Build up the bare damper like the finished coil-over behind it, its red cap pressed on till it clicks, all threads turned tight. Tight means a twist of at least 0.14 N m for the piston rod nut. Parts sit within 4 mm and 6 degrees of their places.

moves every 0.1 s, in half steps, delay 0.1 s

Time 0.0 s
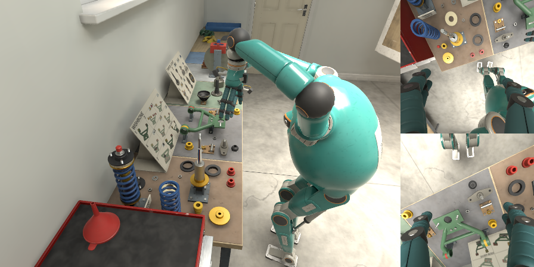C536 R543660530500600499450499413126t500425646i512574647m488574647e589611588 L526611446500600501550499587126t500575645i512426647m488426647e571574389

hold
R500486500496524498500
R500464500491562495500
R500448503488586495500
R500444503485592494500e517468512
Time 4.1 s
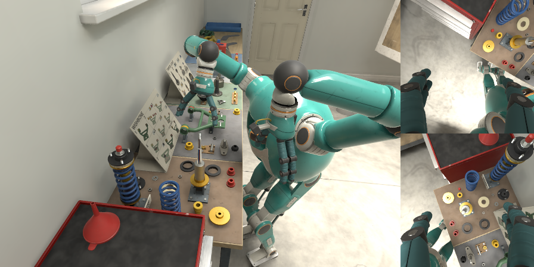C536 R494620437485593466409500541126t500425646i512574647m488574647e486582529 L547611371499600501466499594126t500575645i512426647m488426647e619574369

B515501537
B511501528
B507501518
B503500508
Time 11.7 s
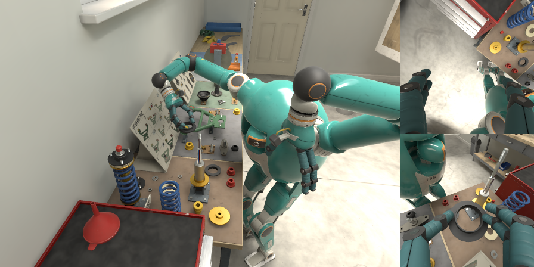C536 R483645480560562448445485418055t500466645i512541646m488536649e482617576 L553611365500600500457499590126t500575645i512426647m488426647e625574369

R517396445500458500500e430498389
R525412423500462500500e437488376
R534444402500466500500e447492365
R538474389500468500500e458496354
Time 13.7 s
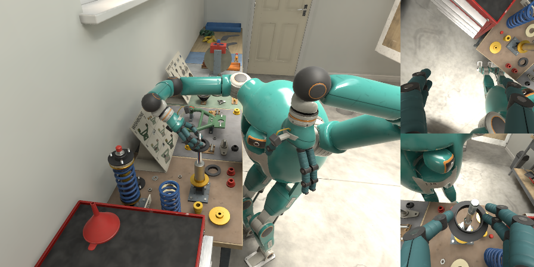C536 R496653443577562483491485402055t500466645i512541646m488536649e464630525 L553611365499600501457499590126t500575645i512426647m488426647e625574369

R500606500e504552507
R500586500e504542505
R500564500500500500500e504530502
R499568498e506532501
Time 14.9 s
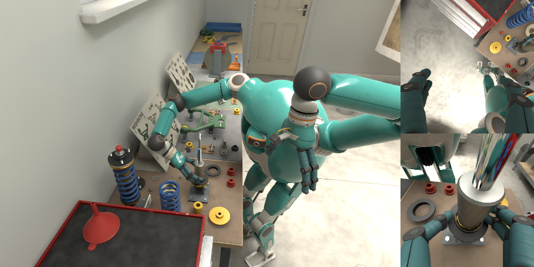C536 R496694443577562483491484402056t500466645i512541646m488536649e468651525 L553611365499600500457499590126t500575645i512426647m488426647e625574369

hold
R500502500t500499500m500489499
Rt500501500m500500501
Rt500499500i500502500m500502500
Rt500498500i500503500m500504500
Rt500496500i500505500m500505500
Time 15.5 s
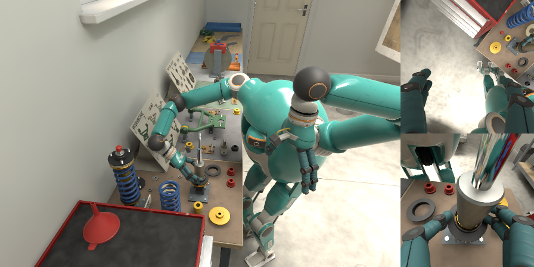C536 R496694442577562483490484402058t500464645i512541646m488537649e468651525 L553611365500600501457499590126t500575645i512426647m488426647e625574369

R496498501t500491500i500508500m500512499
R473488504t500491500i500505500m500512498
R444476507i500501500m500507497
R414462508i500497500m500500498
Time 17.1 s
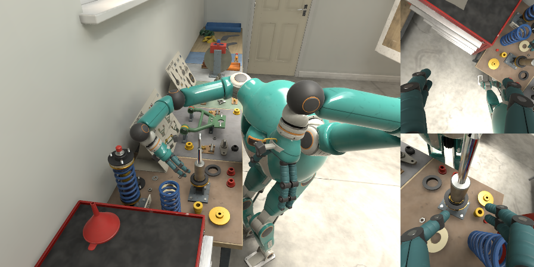C536 R481673430561579502541471413055t500464645i512536646m488536646e470630497 L535617355475597493467499594126t500575645i512426647m488426647e621579363

R523442437477442535500 L453516474492510519500
R523446440475440536500i500503500 L482506491
R522452448475440536500 L497500500
R522460454477442535500e526450468
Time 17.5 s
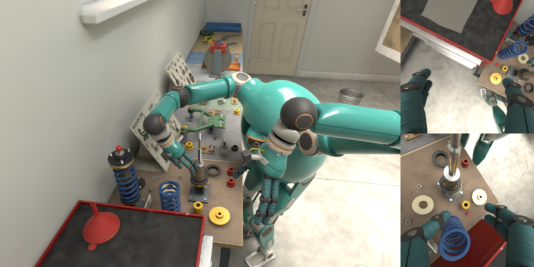C536 R485661417535593508580474446063t500460645i512540646m488540646e477618484 L526620350465593490473500596126t500575645i512426647m488426647e620581361

R521472459475440536500
R521482465478438536500
R518496472497442528500
R519504476517448524500
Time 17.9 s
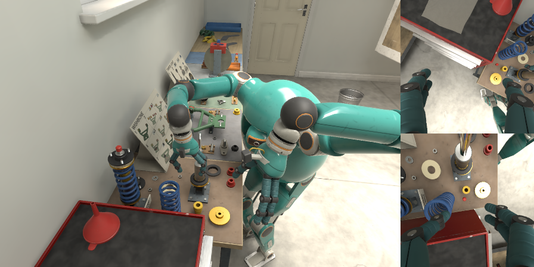C536 R489655408507600502599493491063t500459645i512540646m488540646e482611479 L526620350464593490473500596126t500575645i512426647m488426647e620581361

R519516482532452523500e566470433
R518524490536452522500e570468437
R516536500536454522500e563482448
R515548509536454522500e557492453
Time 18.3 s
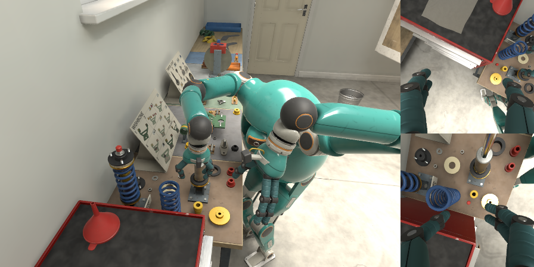C536 R493660406486596523596507528063t500459645i512540646m488540646e496606465 L526620350464593490473500596126t500575645i512426647m488426647e620581361

R513556513536454522500e552498460
R513558515536454522500e546508465
R513556515536454522500e544514469
R511552514537454524500e553512467
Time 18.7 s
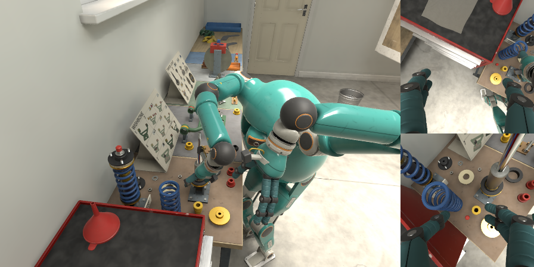C536 R495671409459583538578510562063t500459645i512540646m488540646e507607458 L526620350464593490473500596126t500575645i512426647m488426647e620581361

R511556514539452525500e553518470
R510562515536452522500e541528474
R509572514523470512500
R507582512508490504500
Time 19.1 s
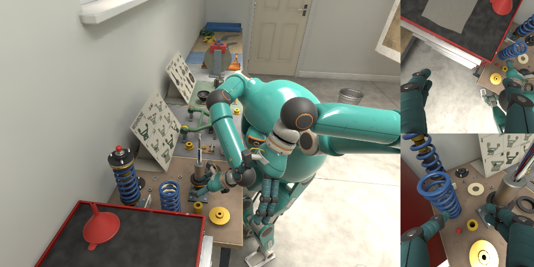C536 R496684412433563539551501586063t500459645i512540646m488540646e516614452 L526620350464593490473500596126t500575645i512426647m488426647e620581361

R504586507
R501578502
R500548500
R500516500
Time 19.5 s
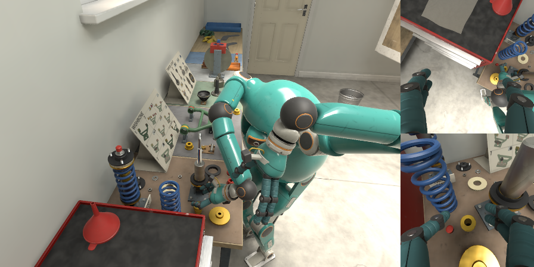C536 R497701414432562539550500587063t500459645i512540646m488540646e517625451 L526620350464593490473500596126t500575645i512426647m488426647e620581361

hold
hold
R500526500
R500548500e513538494
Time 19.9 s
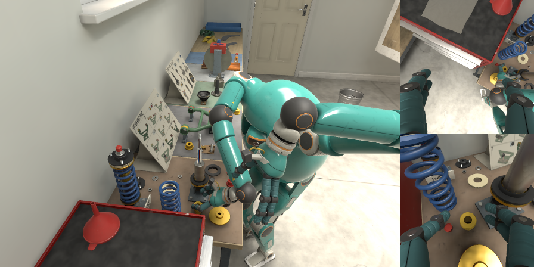C536 R497704414432562539550500587063t500459645i512540646m488540646e517627451 L526620350464593490473500596126t500575645i512426647m488426647e620581361

R501550502501500502500e517538496
R500538500
R500532500
R500526500
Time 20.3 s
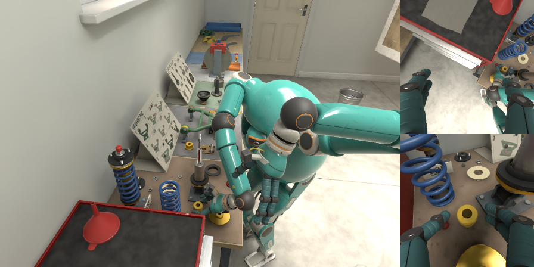C536 R497713414432561540550500586063t500459645i512540646m488540646e520635450 L526620350464593490473500596126t500575645i512426647m488426647e620581361

R500516500
hold
hold
hold
Rt500508500i500492500m500492500
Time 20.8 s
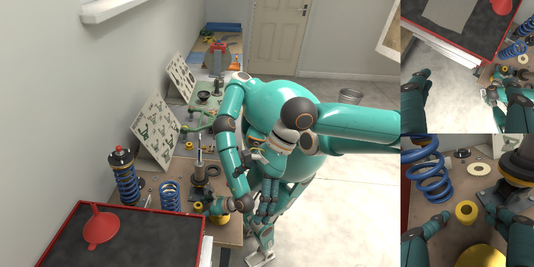C536 R497715414432561540550500587063t500459645i512540646m488540646e521637450 L526620350464593490473500596126t500575645i512426647m488426647e620581361

Rt500512500i500488500m500488500
Rt500512500i500488500m500488500
Rt500512500i500488500m500488500
Rt500503499i500498500m500498500
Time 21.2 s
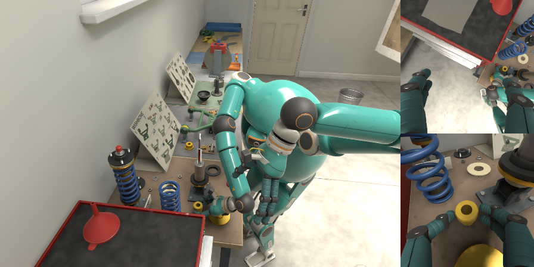C536 R497715414432561540550500587038t500472646i512527646m488527646e521637450 L526620350464593490473500596126t500575645i512426647m488426647e620581361

Rt500513496i500491498m500491498
Rt500523491i500482494m500484495
Rt500530487i500475491m500477492
Rt500528488i500475491
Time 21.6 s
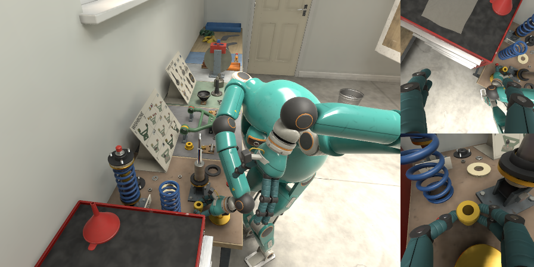C536 R497715414432561540550500587031t500477644i512526646m488524646e521637450 L526620350464593490473500596126t500575645i512426647m488426647e620581361

Rt500528487i500473491m500477492
hold
hold
R500482500
R500456500
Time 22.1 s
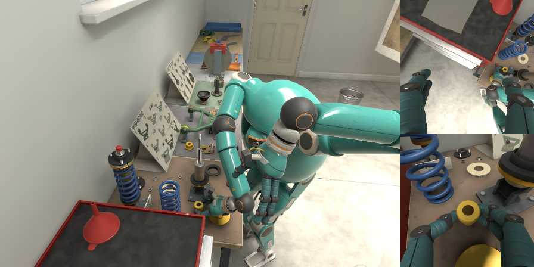C536 R497713414432561540550500587031t500477644i512526646m488523646e520635450 L526620350464593490473500596126t500575645i512426647m488426647e620581361

R501420502
R504390502e481402508
R507376502500494500500
R509376505500488500500
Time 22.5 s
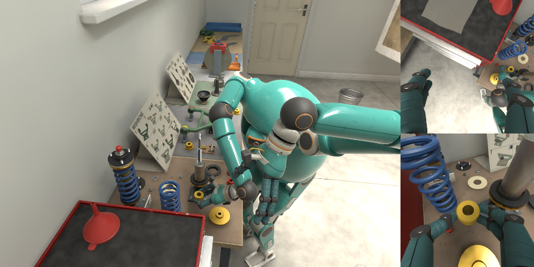C536 R498692414431562538548501588031t500477644i512526646m488523646e516617452 L526620350464593490473500596126t500575645i512426647m488426647e620581361

R509376505500486500500e499384524
R509374505500488500500e513388525
R511374507503490500500e510404531
R511376507502490499500e505416535
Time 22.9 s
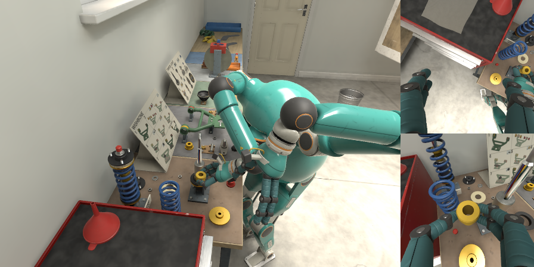C536 R500665415427562530539500592031t500477644i512526646m488523646e516593458 L526620350464593490473500596126t500575645i512426647m488426647e620581361

R508376506500488500500e507418541
R506378511500486500500e504424546
R499378521501486502500e497424557
R489386537501486502500e488426567
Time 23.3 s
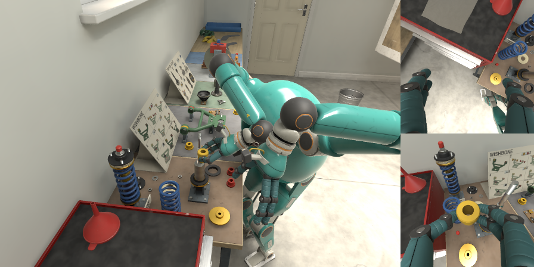C536 R501638418425562523529501596031t500477644i512526646m488523646e516576469 L526620350464593490473500596126t500575645i512426647m488426647e620581361

R471412562500488500500e469434585
R454442586502488499500e446450598
R443472601502490499500e430470607
R443490598500490500500
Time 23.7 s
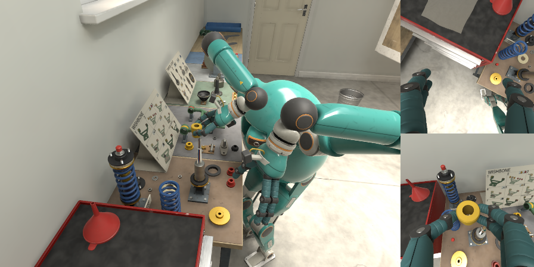C536 R492623434423562515520501598031t500477644i512526646m488523646e506564489 L526620350464593490473500596126t500575645i512426647m488426647e620581361

R464502563
R486500521
R500500500
hold
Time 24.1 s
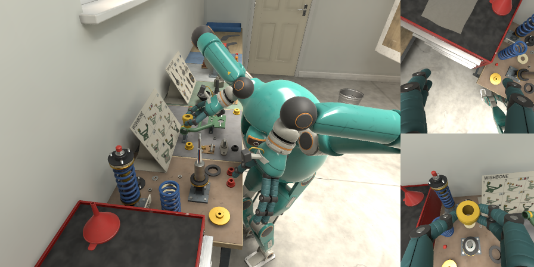C536 R487624442422562513517501599031t500477644i512526646m488523646e500564498 L526620350464593490473500596126t500575645i512426647m488426647e620581361

R504500499
R522500495502500499500
R544500490502500496500
R554500487502500496500
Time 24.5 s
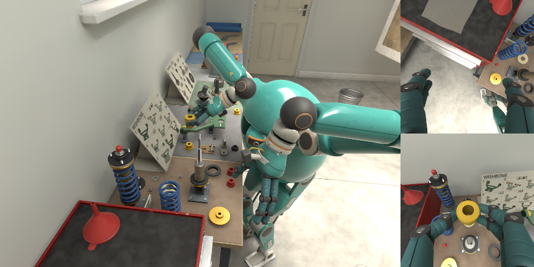C536 R492624442423563514517499599031t500477644i512526646m488523646e502563496 L526620350464593490473500596126t500575645i512426647m488426647e620581361

R550500488502500496500
R529508494
R510516500
R500522500
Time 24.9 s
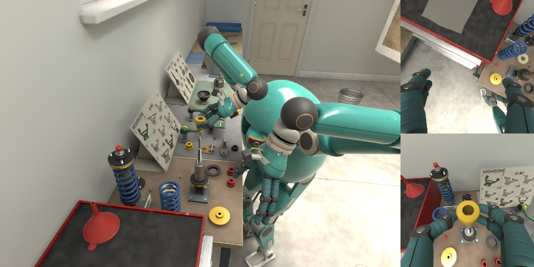C536 R499625440424564514517498598031t500477644i512526646m488523646e505563492 L526620350464593490473500596126t500575645i512426647m488426647e620581361

R499522498e501502494
R500530500
R500538500
R500550500
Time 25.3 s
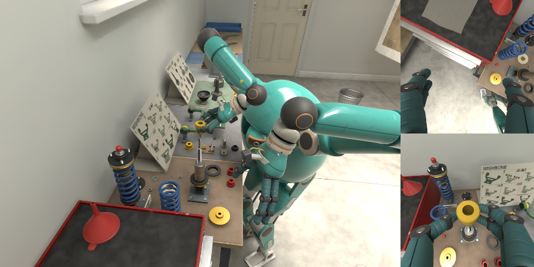C536 R499632440424564514517498598031t500477644i512526646m488523646e505565489 L526620350464593490473500596126t500575645i512426647m488426647e620581361

R500558500
R500562500
R499562498e495522475
R500562500
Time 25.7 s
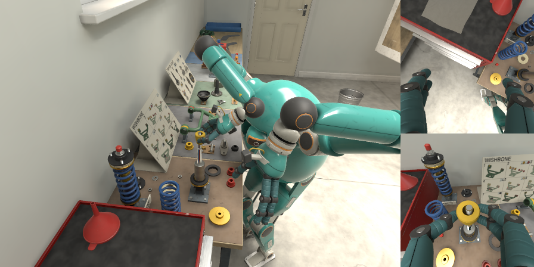C536 R499645440424564515517498598031t500477644i512526646m488523646e503571483 L526620350464593490473500596126t500575645i512426647m488426647e620581361

R500562500
R500564500t500528488i500473490
R500564497
R502560499
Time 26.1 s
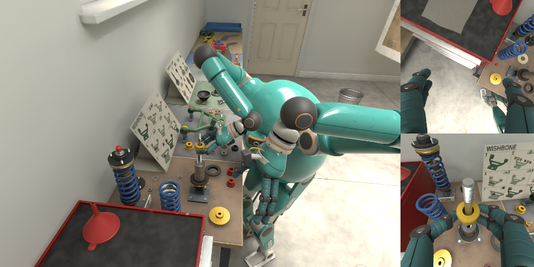C536 R498659441424564515518498598031t500477644i512526646m488524646e502578477 L526620350464593490473500596126t500575645i512426647m488426647e620581361

R503556497
R503542497
R500526497
R502512496
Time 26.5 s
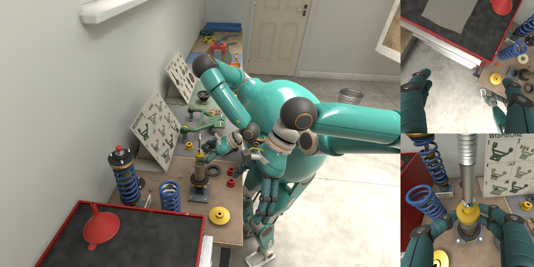C536 R498668441424564515518498598031t500477644i512526646m488523646e501584473 L526620350464593490473500596126t500575645i512426647m488426647e620581361

hold
hold
R503502497
hold
R500502497e504496499
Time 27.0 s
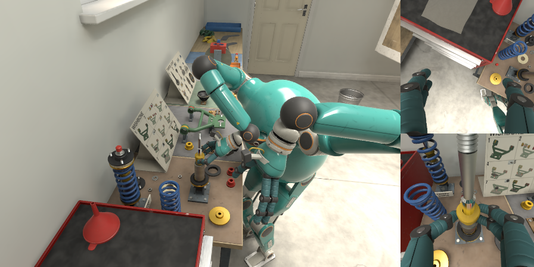C536 R498669441424564515518498598031t500477644i512526646m488523646e501585473 L526620350464593490473500596126t500575645i512426647m488426647e620581361

hold
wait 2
R502504496
hold
hold
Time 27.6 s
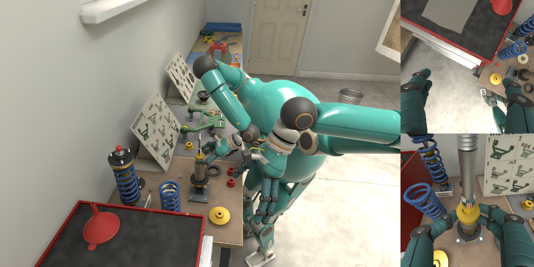C536 R498669441424564515518498598030t500477644i512526646m488524646e501584472 L526620350464593490473500596126t500575645i512426647m488426647e620581361

Rt500514496i500485496m500488497
Rt500499500i500499500m500499500
Rt500499500i500501500m500501500
R500502497t500498500i500502500m500502500
Rt500497500i500503500m500503500
R504496499t500491500i500507500m500508500
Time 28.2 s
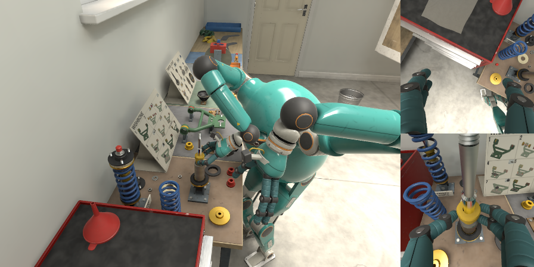C536 R499669440424564515517498598036t500475645i512530647m488526646e501584472 L526620350464593490473500596126t500575645i512426647m488426647e620581361

R525488495t500483500i500516499m500516500
R548478489t500476501i500522500m500523501
R570464479t500476501i500522500m500524501
R573456469496504498500t500483500i500514500m500516500
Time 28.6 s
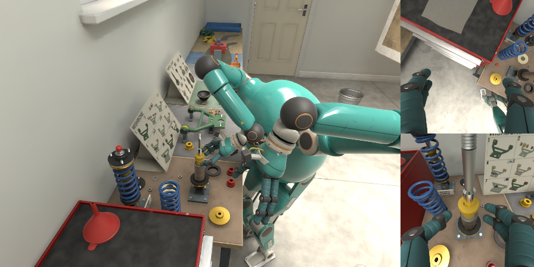C536 R506666439424564514517498598074t500455646i512547647m488545647e507582469 L526620350464593490473500596126t500575645i512426647m488426647e620581361

R533464465488520489500
R482476466478536479500m500503499
R446482462473546473500e451502535
R430482459472550472500
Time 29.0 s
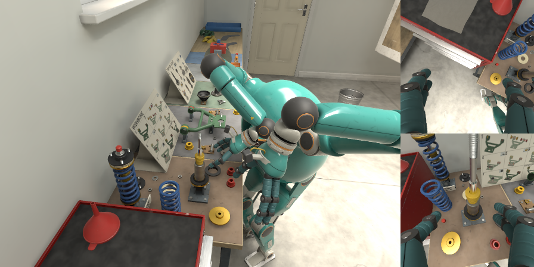C536 R510659431435573520536506593097t500442645i512557647m488556647e504582472 L526620350464593490473500596126t500575645i512426647m488426647e620581361

R425482455470550473500
R424484454469550471500
R421484454469550471500
R422482455470550473500e467524519
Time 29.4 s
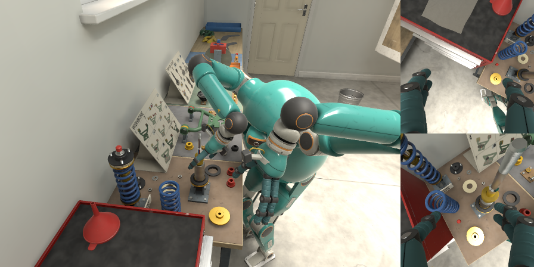C536 R494655421462590522570513570098t500442645i512557647m488557647e493587478 L526620350464593490473500596126t500575645i512426647m488426647e620581361

R427484459470550473500e473522517
R436486462470550473500
R443492469468550474500
R451500475471546474500
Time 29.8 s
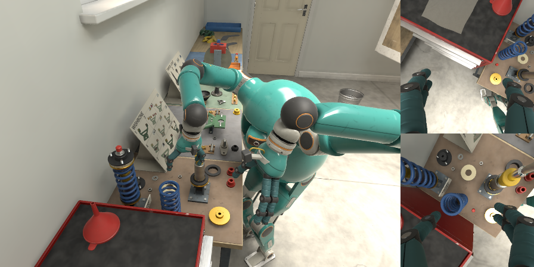C536 R480652412489599511593507536098t500442645i512557647m488557647e487593481 L526620350464593490473500596126t500575645i512426647m488426647e620581361

R453520474482530484500
R453542471492512494500
R472564479497502500500
R490570490e493530495
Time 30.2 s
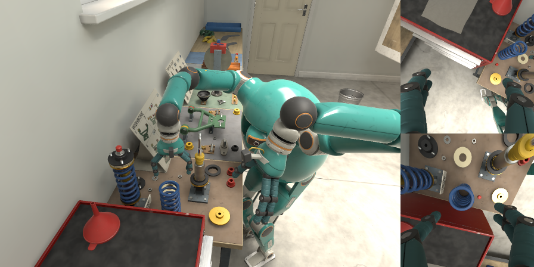C536 R470658406501600500599499517098t500442645i512557647m488557647e485602479 L526620350464593490473500596126t500575645i512426647m488426647e620581361

R500546500
hold
R500498500
hold
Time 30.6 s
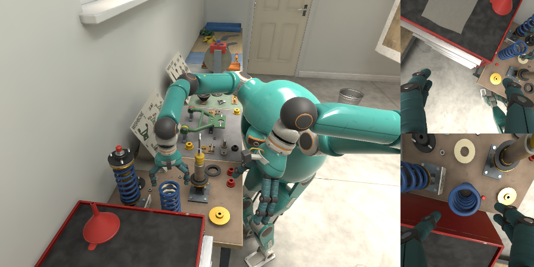C536 R470666406500600500598500517098t500442645i512557647m488557647e484604479 L526620350464593490473500596126t500575645i512426647m488426647e620581361

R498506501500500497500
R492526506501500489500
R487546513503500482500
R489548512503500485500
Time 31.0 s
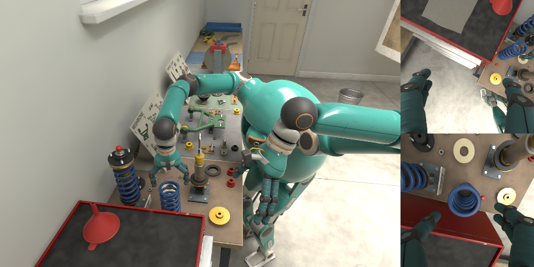C536 R469670406505600501598495517098t500442645i512557647m488557647e483609479 L526620350464593490473500596126t500575645i512426647m488426647e620581361

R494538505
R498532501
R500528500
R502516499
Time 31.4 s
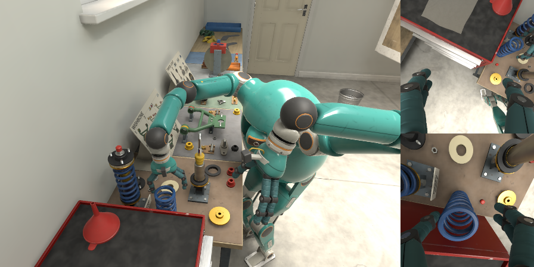C536 R468678408510599502598490517099t500440645i512557647m488557647e482614478 L526620350464593490473500596126t500575645i512426647m488426647e620581361

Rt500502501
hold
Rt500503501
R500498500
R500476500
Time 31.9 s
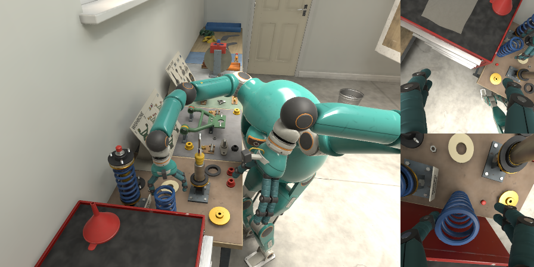C536 R468679407510600502598490517099t500441646i512557647m488557647e482614478 L526620350464593490473500596126t500575645i512426647m488426647e620581361

R502454499t500503500e507472499
R503442500t500503500e507466496
R501444502e507470499
R498466501t500500499
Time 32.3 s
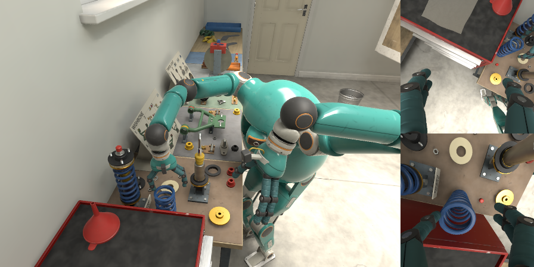C536 R468670407510599502598490517097t500443646i512557647m488557647e483608478 L526620350464593490473500596126t500575645i512426647m488426647e620581361

Rt500499500
Rt500498500
hold
R497500497500502500500
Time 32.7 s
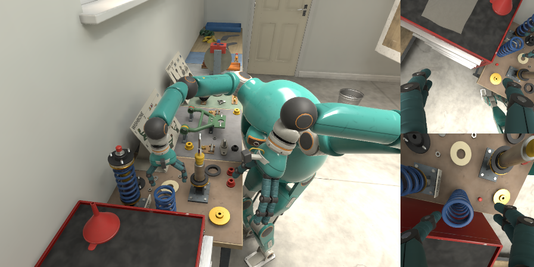C536 R468667407510599502598490517098t500442645i512557647m488557647e483607478 L526620350464593490473500596126t500575645i512426647m488426647e620581361

R488500482500514500500
R479500465500528500500
R481500464500528500500
R489500480500516500500
